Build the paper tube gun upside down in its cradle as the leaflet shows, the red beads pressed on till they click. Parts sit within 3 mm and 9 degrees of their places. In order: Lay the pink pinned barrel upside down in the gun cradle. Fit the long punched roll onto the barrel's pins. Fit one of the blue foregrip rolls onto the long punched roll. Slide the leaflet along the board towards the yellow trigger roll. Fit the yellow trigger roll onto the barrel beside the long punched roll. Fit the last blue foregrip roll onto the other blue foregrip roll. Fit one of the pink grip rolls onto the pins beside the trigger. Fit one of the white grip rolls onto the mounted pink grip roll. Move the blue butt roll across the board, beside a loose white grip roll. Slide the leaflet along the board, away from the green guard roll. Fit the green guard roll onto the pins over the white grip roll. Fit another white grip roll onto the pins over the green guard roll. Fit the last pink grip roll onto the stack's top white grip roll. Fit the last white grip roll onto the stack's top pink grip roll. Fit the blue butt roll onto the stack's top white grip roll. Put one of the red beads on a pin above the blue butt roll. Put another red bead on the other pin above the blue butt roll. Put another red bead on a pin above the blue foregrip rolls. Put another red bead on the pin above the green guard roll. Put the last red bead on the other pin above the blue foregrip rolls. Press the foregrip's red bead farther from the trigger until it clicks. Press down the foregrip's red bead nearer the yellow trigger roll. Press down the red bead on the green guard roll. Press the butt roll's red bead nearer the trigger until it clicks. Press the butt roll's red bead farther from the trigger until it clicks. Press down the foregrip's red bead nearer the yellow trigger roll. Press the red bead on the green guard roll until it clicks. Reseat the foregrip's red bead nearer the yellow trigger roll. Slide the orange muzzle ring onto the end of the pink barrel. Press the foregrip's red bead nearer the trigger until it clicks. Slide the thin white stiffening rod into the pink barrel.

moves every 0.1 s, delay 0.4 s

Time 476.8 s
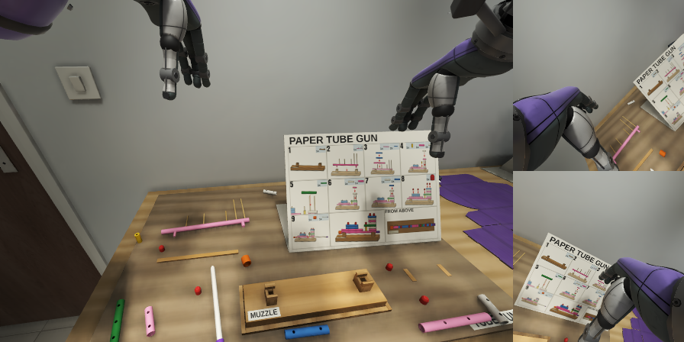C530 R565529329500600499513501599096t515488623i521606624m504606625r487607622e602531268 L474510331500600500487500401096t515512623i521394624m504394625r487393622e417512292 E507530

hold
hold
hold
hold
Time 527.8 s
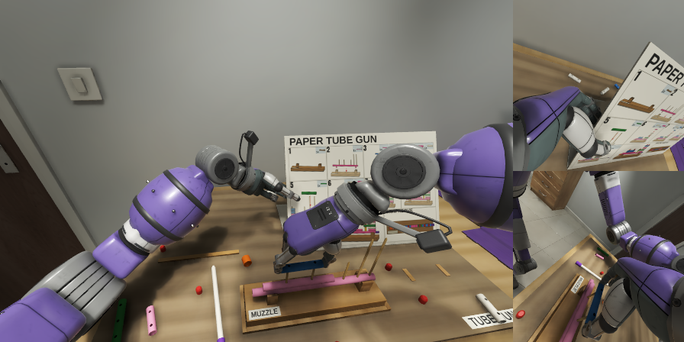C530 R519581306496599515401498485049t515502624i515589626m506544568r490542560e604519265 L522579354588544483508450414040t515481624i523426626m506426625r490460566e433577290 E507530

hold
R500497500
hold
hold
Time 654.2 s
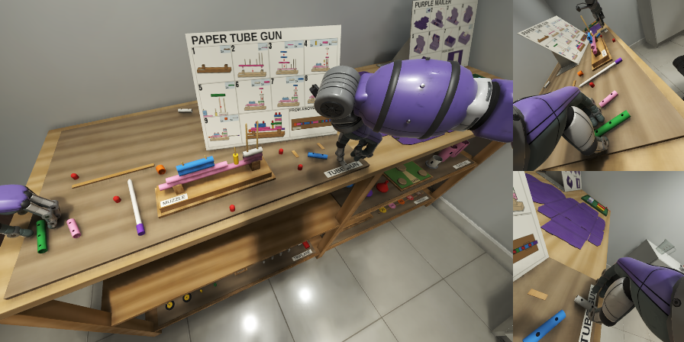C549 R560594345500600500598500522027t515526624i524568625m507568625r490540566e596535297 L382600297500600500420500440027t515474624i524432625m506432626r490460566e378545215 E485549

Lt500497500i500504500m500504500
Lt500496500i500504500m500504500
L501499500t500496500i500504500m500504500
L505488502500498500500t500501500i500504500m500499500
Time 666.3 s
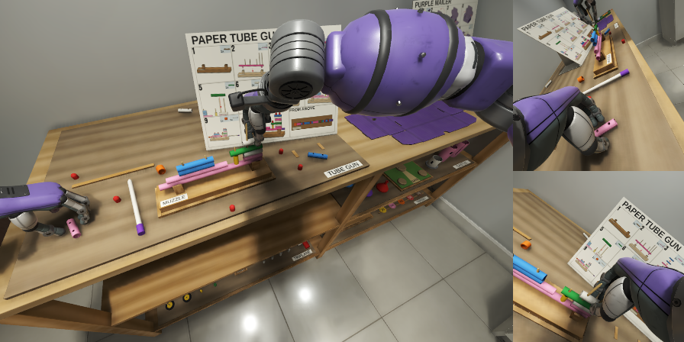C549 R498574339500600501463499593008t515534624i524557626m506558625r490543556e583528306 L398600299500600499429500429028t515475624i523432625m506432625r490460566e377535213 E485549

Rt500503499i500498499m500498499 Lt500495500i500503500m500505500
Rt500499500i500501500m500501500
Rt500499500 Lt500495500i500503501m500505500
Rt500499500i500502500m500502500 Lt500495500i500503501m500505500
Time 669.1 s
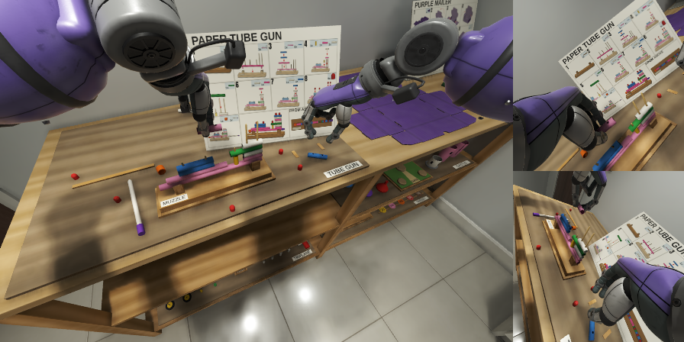C549 R537574342500600500413500550027t515526624i524568626m507567625r490540566e612529281 L477558331500600500516500401009t515465624i524441625m506443625r490457556e408520273 E485549

L511513505500495500500
L502513501
L500506500
L500501500501500500500
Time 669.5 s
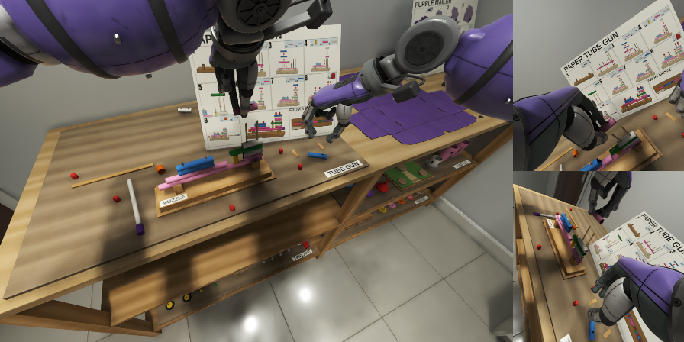C549 R537573342500600500413500550027t515526624i524568626m507567625r490540566e612529281 L493552337500600500536500407009t515465624i524441625m506443625r489457556e431513284 E485549

L500500500
hold
hold
L500501500498503500500
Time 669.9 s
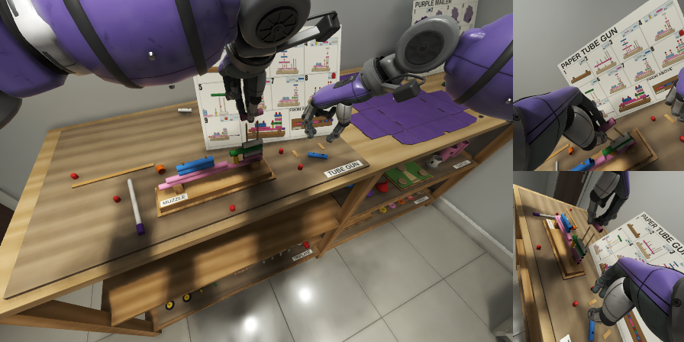C549 R537573342500600500413500550027t515526624i524568626m507567625r490540566e612529281 L495556338500600500539500408009t515465624i524441625m506443625r489457556e435515285 E485549

L500501500497506501500
L500502501496507501500
L500502501497507500500
L500503501498504500500
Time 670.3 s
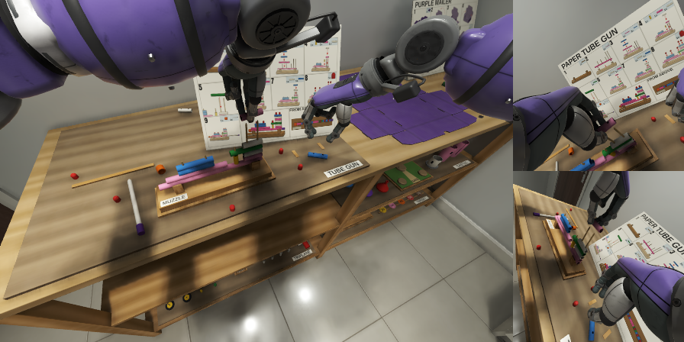C549 R537573342500600500413500550027t515526624i524568626m507567625r490540566e612529281 L495556338500600501539501408009t515465624i524441625m506443625r489457556e435515285 E485549

L500503500
L501504500
L501504500
L500504500
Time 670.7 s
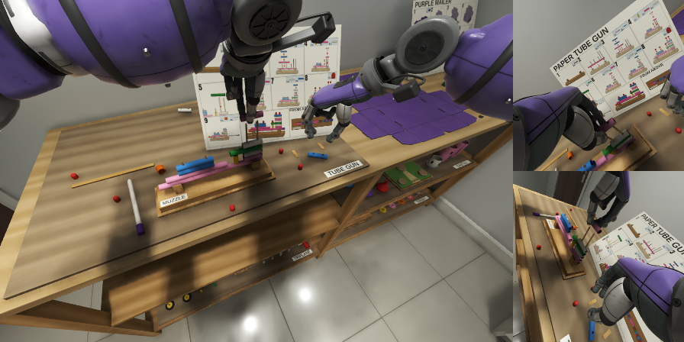C549 R537573342500600500413500550027t515526624i524568626m507567625r490540566e612529281 L495557338499600496530496405009t515465624i524441625m506443625r489457556e434516285 E485549

L500503500
L500503500
L500503500
L500505500
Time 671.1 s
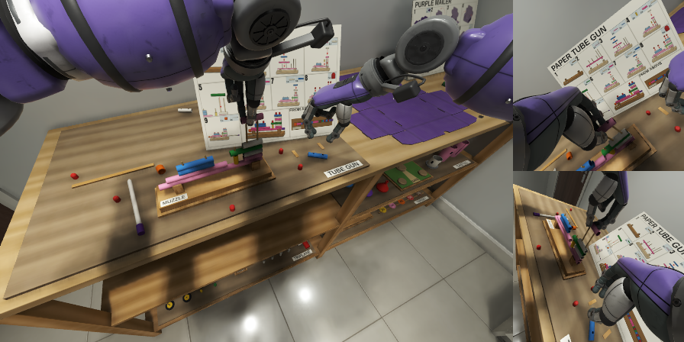C549 R537573342500600500413500550027t515526624i524568626m507567625r490540566e612529281 L495558338499600496530496405009t515465624i524441625m506443625r489457556e434516285 E485549

L500505500
L500503500
hold
hold
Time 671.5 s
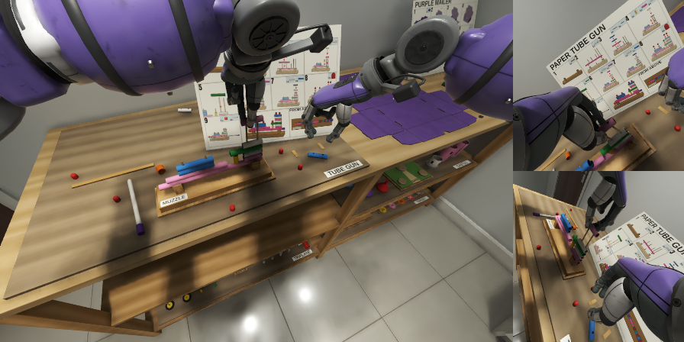C549 R537573342500600500413500550027t515526624i524568626m507567625r490540566e612529281 L495560338499600496529496405009t515465624i524441625m506443625r489457556e434517285 E485549

L500508500
L499515500
L499520500
L500519500e498508500
L500518500e499506500
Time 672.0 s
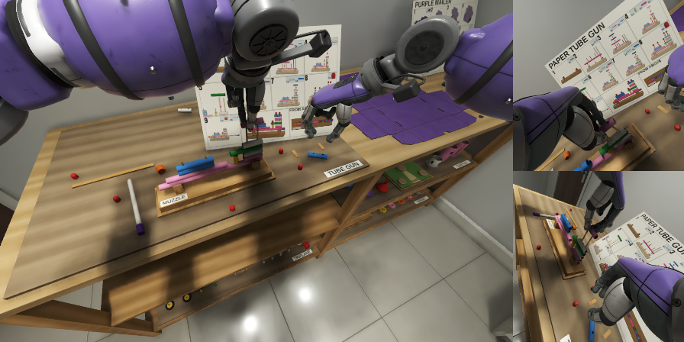C549 R537573342500600500413500550027t515526624i524568626m507567625r490540566e612529281 L495561338499600496529496405009t515465624i524441625m506443625r489457556e434518285 E485549

L500513500
L500508499
hold
hold
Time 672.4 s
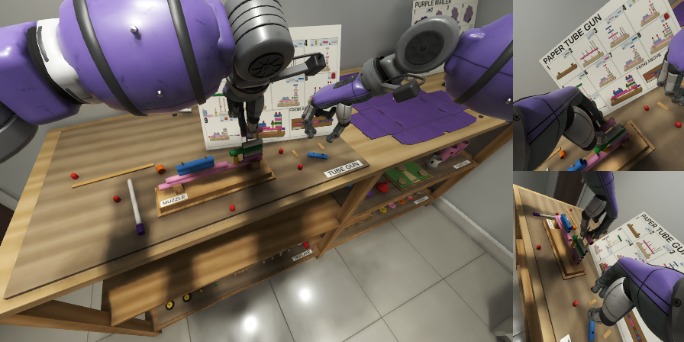C549 R537573342500600500413500550027t515526624i524568626m507567625r490540566e612529281 L495568338499600496530496405009t515465624i524441625m506443625r489457556e433522286 E485549

hold
hold
Lt501491498i499504499
Lt500497499i500502500m500502499
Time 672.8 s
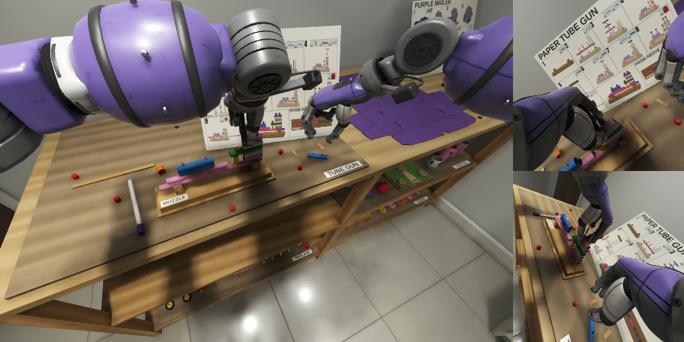C549 R537574342500600500413500550027t515526624i524568626m507567625r490540566e612529281 L495572338499600496530496405009t515465624i524441625m506443625r489457556e433524286 E485549

Lt500500499i500499500m500499500
Lt500501500m500498500
Lt500501500i500498500m500498500
Lt500502500i500498500m500498500
Lt500504500i500495500m500494500r500500501
Lt500505500i500494500m500492500r500501505
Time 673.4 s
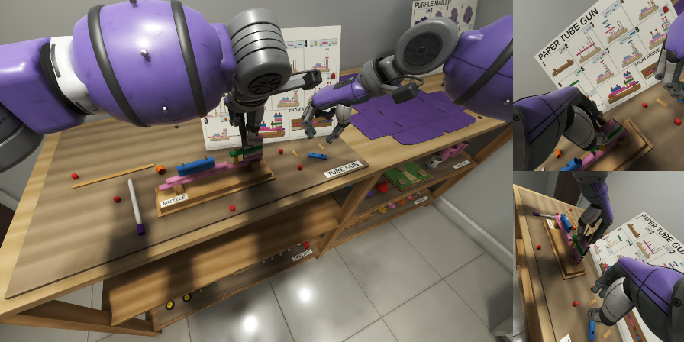C549 R537574342500600500413500550027t515526624i524568626m507567625r490540566e612529281 L495572338499600496530496405011t515467624i524440625m506442625r489457556e433524286 E485549

Lt500504500
Lt500503500r500501505
L499499500r501501505
L493492500500501500500r501501504
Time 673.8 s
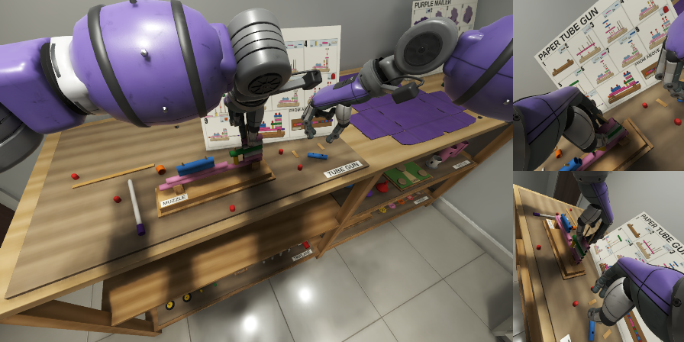C549 R537574342500600500413500550027t515526624i524568626m507567625r490540566e612529281 L495572338499600496530496405017t515469624i524437625m506438625r489457556e433524286 E485549

L484484499r500501503
L468486497500501500500
L453494494500501500500
L441502493500501500500e448502475
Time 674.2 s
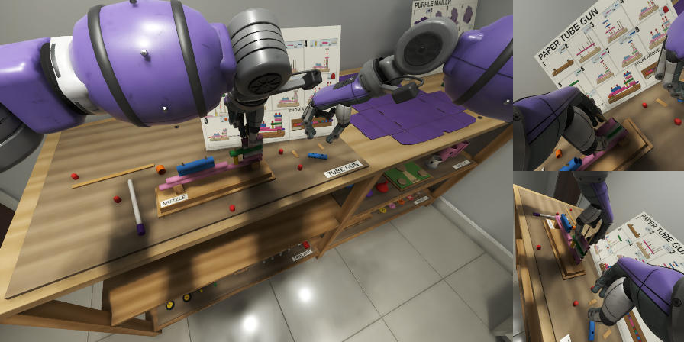C549 R537574342500600500413500550027t515526624i524568626m507567625r490540566e612529281 L495572338499600496530496405027t515474624i524433625m506432625r490459563e433523286 E485549

L438505493501502500500e448503470
L436505493e449504465
L437504493501502500500e455505463
L438506493e458506460
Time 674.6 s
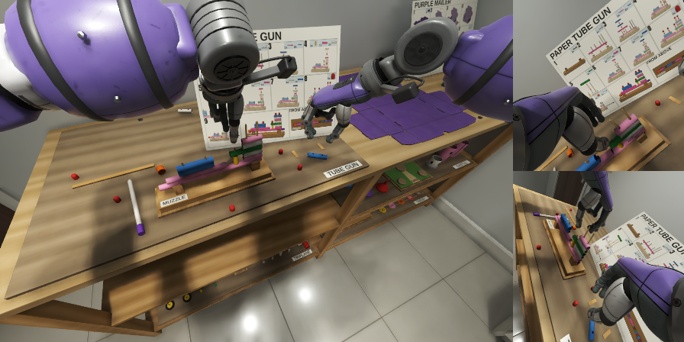C549 R537574342500600500413500550027t515526624i524568626m507567625r490540566e612529281 L483567337499600496528497404027t515474624i524432625m506432625r490460566e422522282 E485549

R500501500 L438506493500501499500e463506459
L436506493500501499500e466507457
L436505493501502500500e472505458
L439505493501502500500e477505460
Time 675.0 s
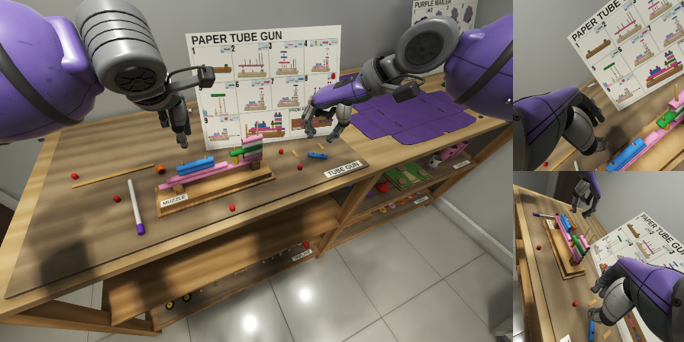C549 R537573342500600500413500550027t515526624i524568626m507567625r490540566e612529281 L457569334499600498525498403027t515474624i524432625m506432625r490460566e401524268 E485549

L442505494e481502462
L451504495500501500500e487503470
L458503496501501500500e491503477
L467503496
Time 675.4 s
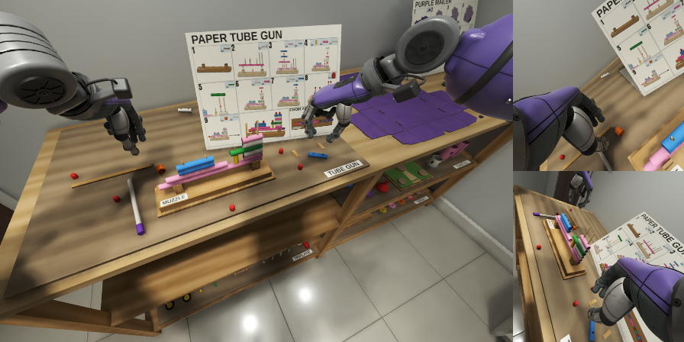C549 R537573342500600500413500550027t515526624i524568626m507567625r490540566e612529281 L431571331500600498523498403027t515474624i524432625m506432625r490460566e387525250 E485549

L474503497
L484501499
hold
L500499500
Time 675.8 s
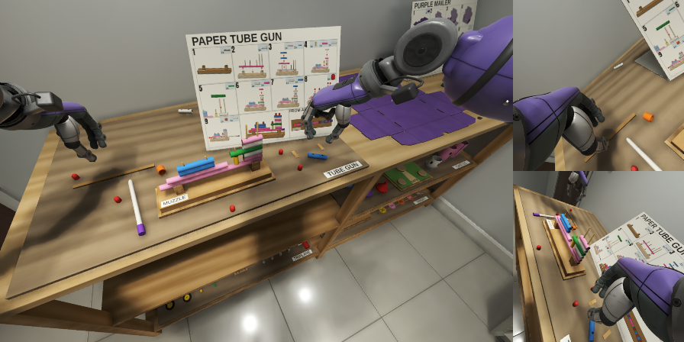C549 R537574342500600500413500550027t515526624i524568626m507567625r490540566e612529281 L410573328500600499521499402027t515474624i524432625m506432625r490460566e381528237 E485549

hold
hold
hold
L500500500500501500500 B503501496
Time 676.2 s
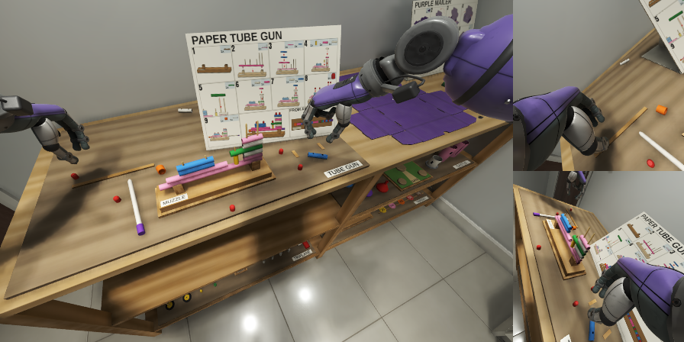C549 R537573342500600500413500550027t515526624i524568626m507567625r490540566e612529281 L403573328500600500521500402027t515474624i524432625m506432625r490460566e380528233 E485549

B513503483
B528506465
B541508448
B548509440
B547508442
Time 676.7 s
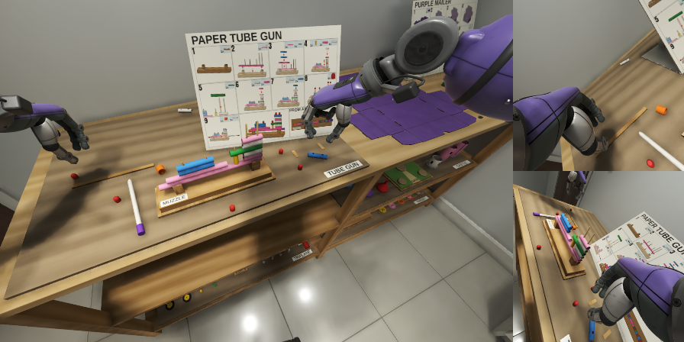C549 R537573342500600500413500550027t515526624i524568626m507567625r490540566e612529281 L403573327500600500521500402027t515474624i524432625m506432625r490460566e380528234 E485549

B541507450
L501499499 B527505465
B511503485
hold
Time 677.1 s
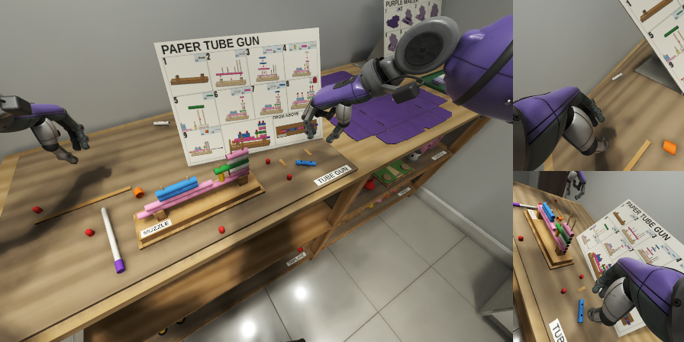C549 R537573342500600500413500550027t515526624i524568626m507567625r490540566e612529281 L403573327500600500521500402027t515474624i524432625m506432625r490460566e380528233 E485549

hold
hold
hold
hold
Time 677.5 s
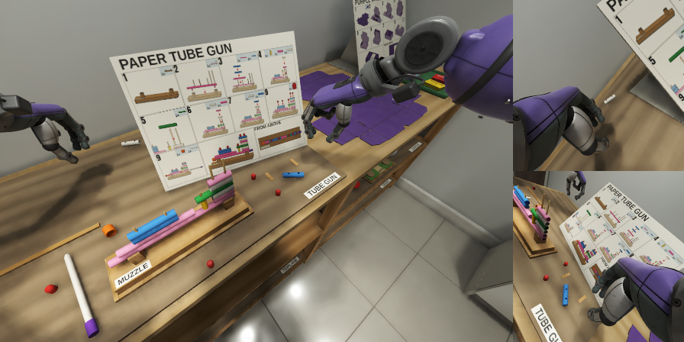C549 R537574342500600500413501550027t515526624i524568626m507567625r490540566e612529280 L403574327500600499521499402027t515474624i524432625m506432625r490460566e380528232 E485549

hold
hold
hold
hold
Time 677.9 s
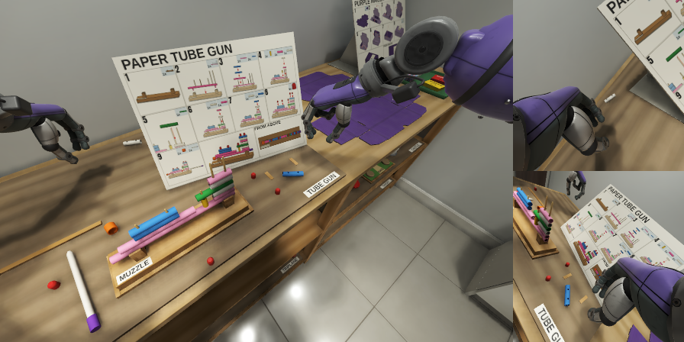C549 R537573342500600500413500550027t515526624i524568626m507567625r490540566e612529281 L403573327500600500521500402027t515474624i524432625m506432625r490460566e380528233 E485549

E510499
E535498
E569495
E602493
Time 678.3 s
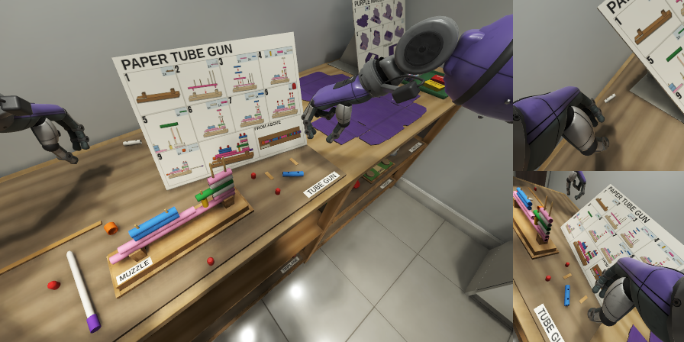C549 R537573342500600500413500550027t515526624i524568626m507567625r490540566e612529281 L403573327500600500521500402027t515474624i524432625m506432625r490460566e380528233 E485549

E622491
E624491
E608492
E576495
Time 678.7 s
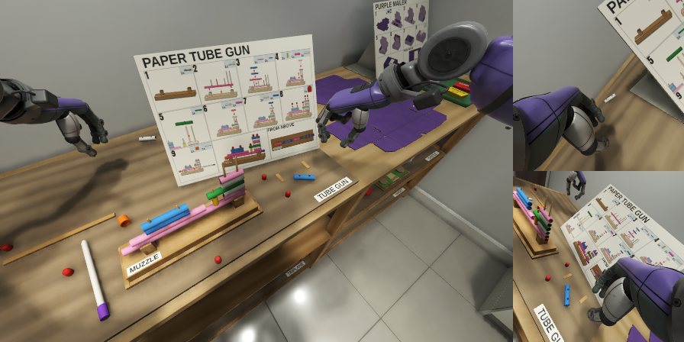C548 R549573337500600500419500559027t515526624i524568626m507567625r490540566e617529269 L414573337500600500510500400027t515474624i524432625m506432625r490460566e381528246 E491549

hold
hold
hold
hold
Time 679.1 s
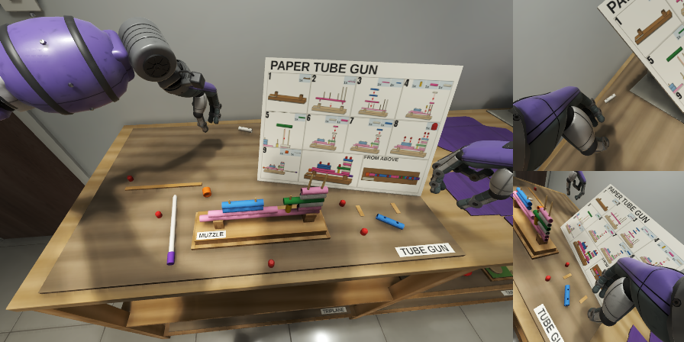C546 R594574301500600500457500590027t515526624i524568626m507567625r490540566e621530208 L475574365500600500461500408027t515474624i524432625m506432625r490460566e403529300 E520547

hold
hold
R500501500500501500500 L501501502
R498504501500506500500 L508507510
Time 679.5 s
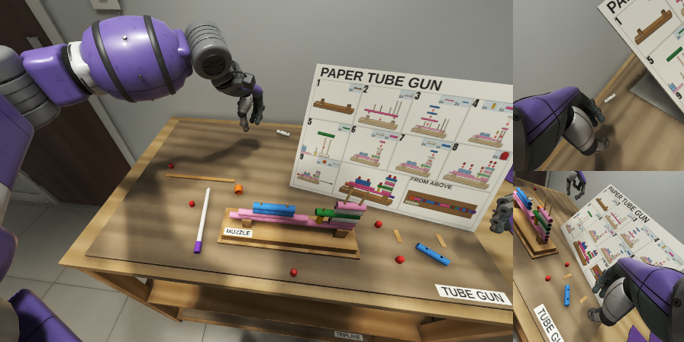C546 R603574286500600500471500596027t515526624i524568626m507567625r490540566e616530190 L495574367500600500448500414027t515474624i524432625m506432625r490460566e414529314 E528546

R495508501500512500500 L517513519
R493512502500517500500 L526520529
R492516502500522500500 L532525536
R490518503500525500500 L534526539501499500500
R489519503500527500500 L534526539e551510513
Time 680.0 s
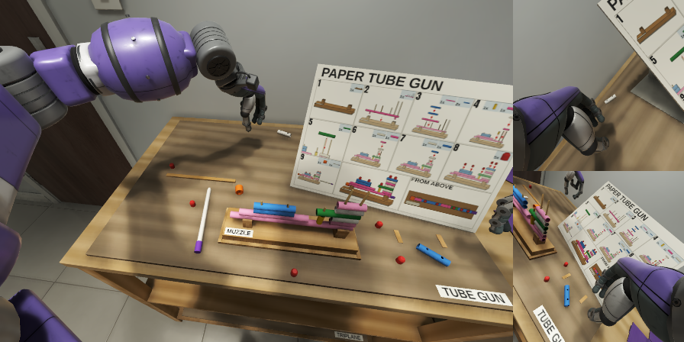C546 R603575286500600500476500597027t515526624i524568626m507567625r490540566e617530190 L498576369500600500448500414027t515474624i524432625m506432625r490460566e416529315 E528546

R489518503500527500500 L529523534e548508509
R489518503500527500500 L526520530
R490517503501526500500 L521516524
R492516503501524500500 L515512518
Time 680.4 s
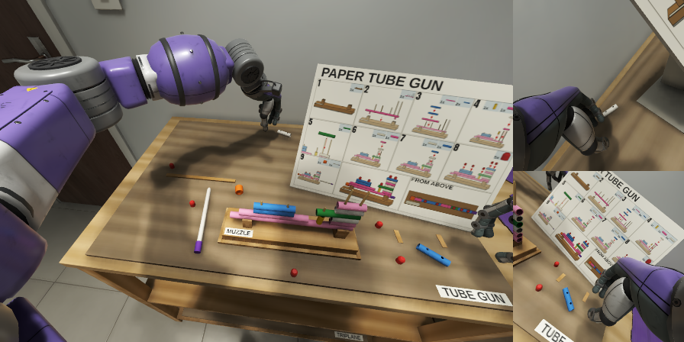C546 R599582287500600500507500600027t515526624i524568626m507567625r490540566e616532190 L510586384500600499449499414027t515474624i524432625m506432625r490460566e432534321 E528546

R492514502501521500500 L509507511
R493512502500517500500e499506521
R494510502500514500500
R496507502500511500500
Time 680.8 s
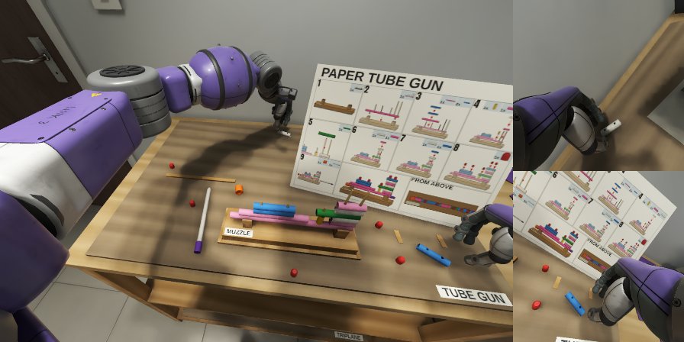C546 R595589288500600500543500590027t515526624i524568626m507567625r490540566e617535196 L520594395500600499449499414027t515474624i524432625m506432625r490460566e451537324 E528546

R497504500500507500500 L500500500500499500500
hold
R500500500
hold
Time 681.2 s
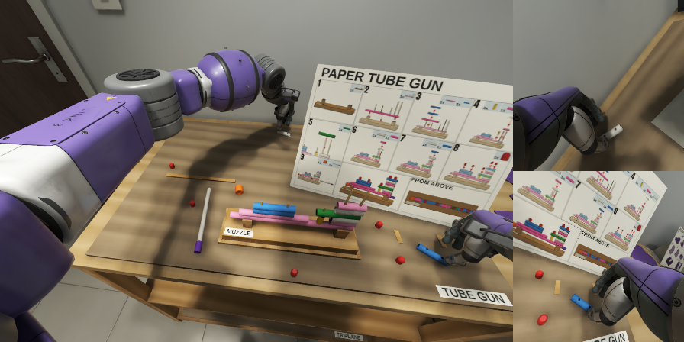C546 R592594289500600500563500577027t515526624i524568626m507567625r490540566e617538204 L522595397500600500449500414027t515474624i524432625m506432625r490460566e456539324 E528546

hold
L500502500
L500504499
L499506499
L499506499
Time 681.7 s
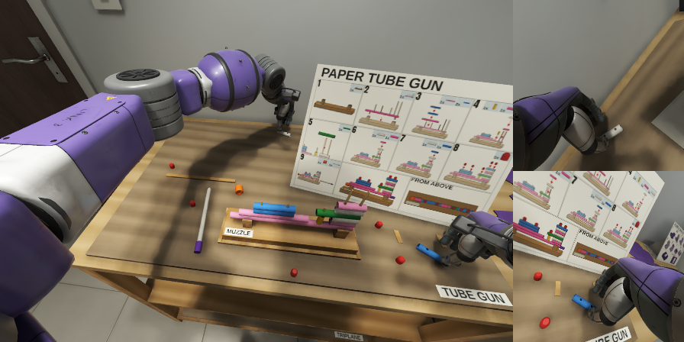C546 R592595289500600500566500575027t515526624i524568626m507567625r490540566e616539206 L522595397500600500450500414027t515474624i524432625m506432625r490460566e456539324 E528546

L500506500
L500505500
L500505500
L500505500
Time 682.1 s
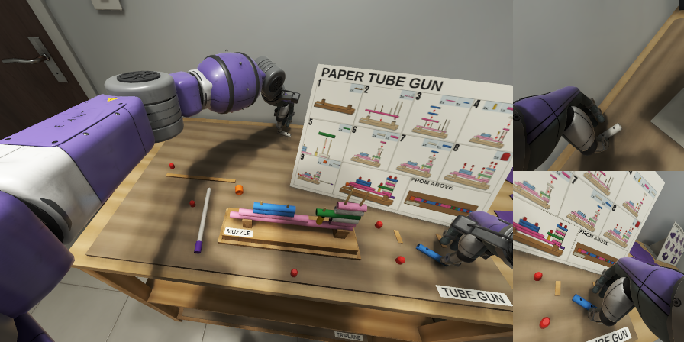C546 R592595289500600500566500575027t515526624i524568626m507567625r490540566e616539206 L521596397500600500450500414027t515474624i524432625m506432625r490460566e456539323 E528546

L500506500
L501506500
L500506500
L500505500
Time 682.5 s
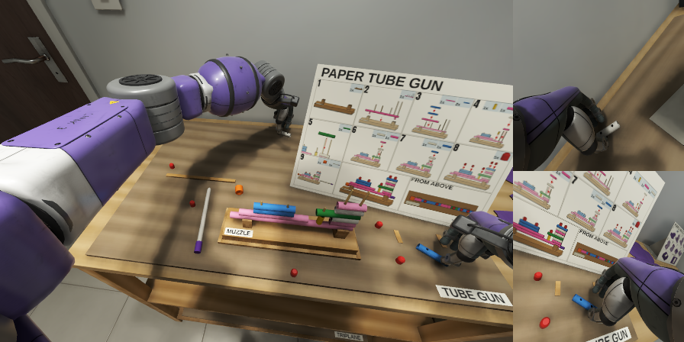C546 R592595289500600500566500575027t515526624i524568626m507567625r490540566e616539206 L521599397500600500450500414027t515474624i524432625m506432625r490460566e456540323 E528546

hold
hold
L500500500
hold
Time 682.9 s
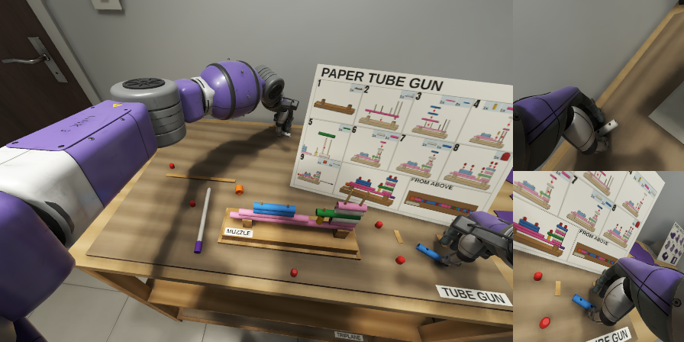C546 R592595289500600500566500575027t515526624i524568626m507567625r490540566e616539206 L521601397500600500450500414027t515474624i524432625m506432625r490460566e457542323 E528546

Lt500498500i500502500m500503500
L500501500t500496500i500504500m500505500
Li500504500m500505500
Lt500496500i500504500m500505500
L500501500i500504500m500505500
Lt500496500i500504500m500505500
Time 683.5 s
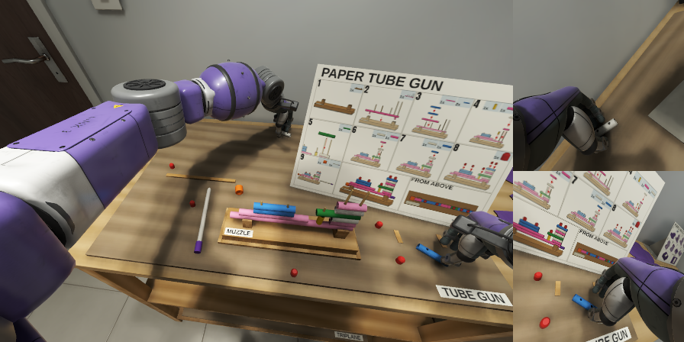C546 R592595289500600500566500575027t515526624i524568626m507567625r490540566e616539206 L521601397500600500450500414025t515473624i524434625m506434625r490460566e457542323 E528546

Lt500496500i500505500m500505500
Lt500496500i500505500m500505500
L500499499t500500499i500503500m500501500
L498489494t500494498i499501499m500502498
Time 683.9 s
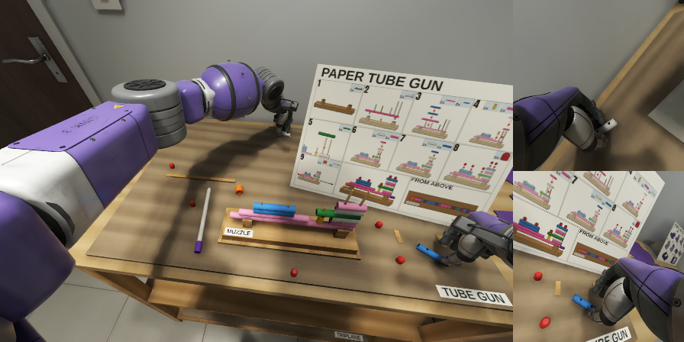C546 R592595289500600500566500575027t515526624i524568626m507567625r490540566e616539206 L521602397500600500450500414015t515469624i524439625m506440625r490460566e457542323 E528546

L495476486500499499500t501489497i499503499m500504498r500500497
L489469472500497499500t502485496i499504498m499506497e461481501
L484470458500495500500t501487496i499506498r500500497e453480498
L481471449500495500500m499507497r500500497e453481495
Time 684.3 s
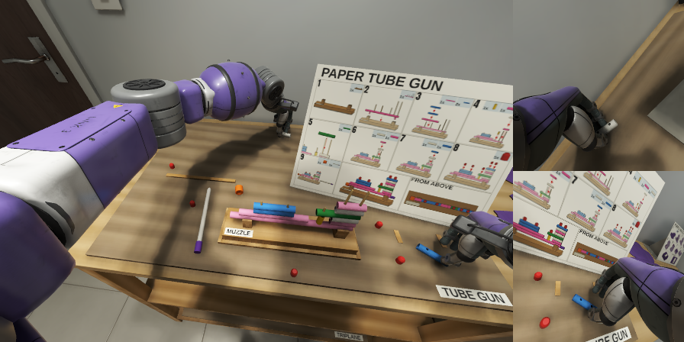C546 R592595289500600500566500575027t515526624i524568626m507567625r490540566e616539206 L521601396500600500450500414012t515469624i524443626m506443626r490460566e457542323 E528546

L480471444499494500500
L480471443499494500500t501489497i499507498r500499497
L480471442499494500500
L481471444499494501500i499506498r500499497
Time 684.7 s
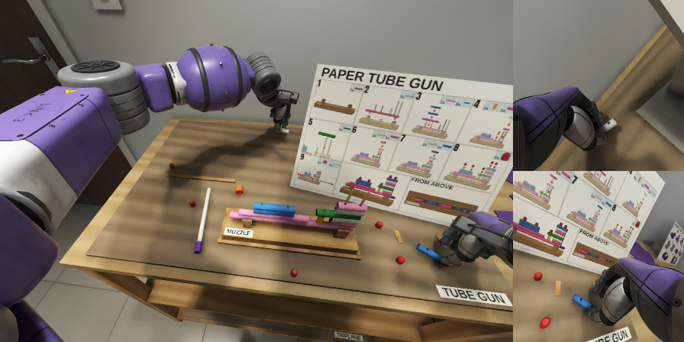C546 R592595289500600500566500575027t515526624i524568626m507567625r490540566e616539206 L517589383500600501454501411009t515466624i524442625m506443625r490460562e443536323 E528546

L485471443498494501500e480485492
L495471441498493501500
L508472441499493500500r500499498
L524475445499493501500
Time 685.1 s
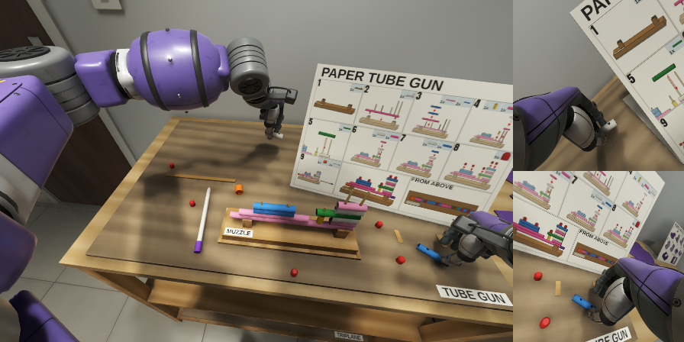C546 R592594289500600500566500575027t515526624i524568626m507567625r490540566e616539206 L509577360501600501461502408009t515467624i524443625m506444625r490459559e426530319 E528546

L535477448499493501500e553482516
L542478451499494501500e565478514
L543479452499494500500e565465505
L542480454499494500500e564453495
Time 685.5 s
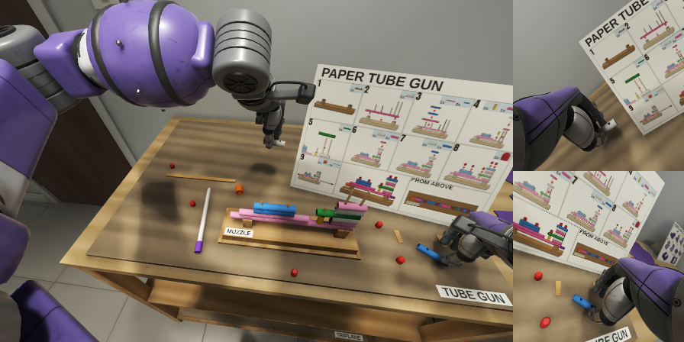C546 R592595289500600500566500575027t515526624i524568626m507567625r490540566e617539206 L508566337501600501470501404009t515467624i524443625m506444625r490458556e423525318 E528546

L538484457499494501500e558450486
L534488462500494500500e552455480
L528495468500495500500e543469481
L518507480500497500500e530489489
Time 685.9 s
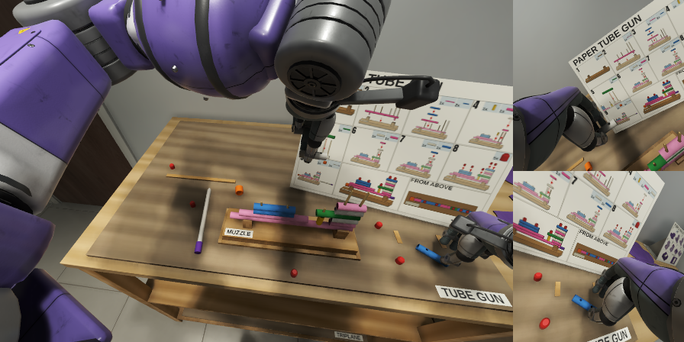C546 R592595289500600500566500575027t515526624i524568626m507567625r490540566e616539206 L525557316501600500479500402009t515467624i524443625m506444625r490457555e447515323 E528546

L509515491
L503514497499499499500
hold
L500501500500500500500
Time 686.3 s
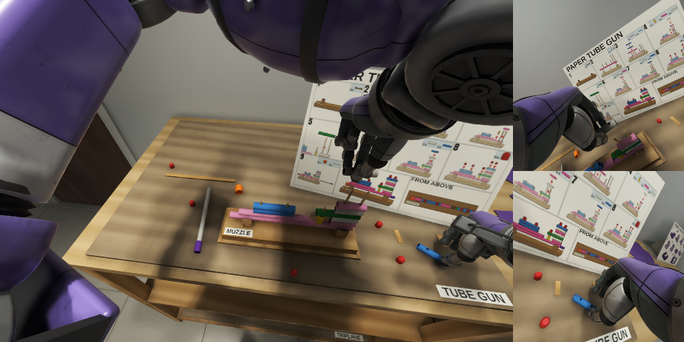C546 R592594289500600500566500575027t515526624i524568626m507567625r490540566e616539207 L538553302500600501487501401009t515467624i524443625m506444625r490457555e469497316 E528546

hold
R500501500
R500503500 L500500501500502501500
R500504499499500500500 L501501501500504502500
